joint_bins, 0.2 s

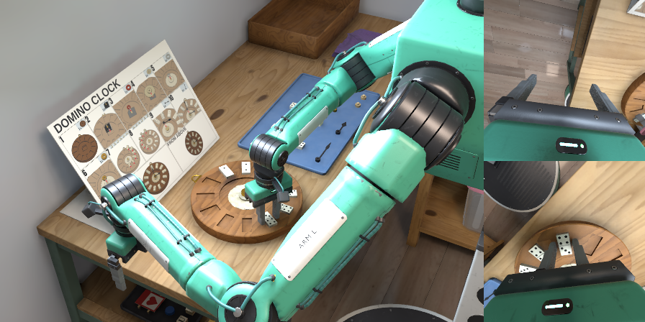R joints 46 10 -88 90 47 -85 -68, 428 63 45, -1 0 -100, 51 86 0, 31. L joints 26 42 -28 89 48 -95 20, 575 402 121, 0 0 -100, 0 -100 0, 110. Torso joints 776. Base. Camera -80 1058 1155, 39 -66 -64, -87 -49 -2

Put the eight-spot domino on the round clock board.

131 129 130 133 130 123 130 72 128 128 128 128 128 128 128 255 128 128 128 128
